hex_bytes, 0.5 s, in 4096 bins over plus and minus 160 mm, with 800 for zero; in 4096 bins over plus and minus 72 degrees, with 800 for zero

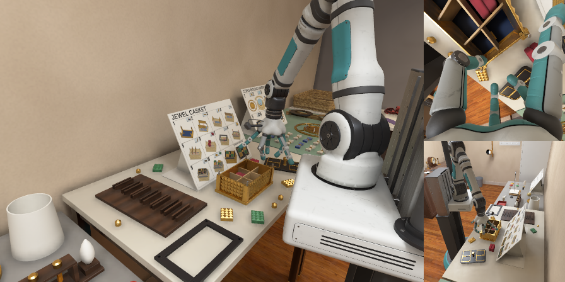R 239 402 956, -1 100 -1, 67 1 75, 54, tips 0 -35 147, 108 -35 134, 20 29 147, -20 28 146, -113 -36 129. Base. Camera 518, 2 35 94, 100 -5 0

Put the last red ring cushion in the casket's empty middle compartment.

A849C38267FA813D1DA7C8008008008078007FC800800800800800800800800800800800800
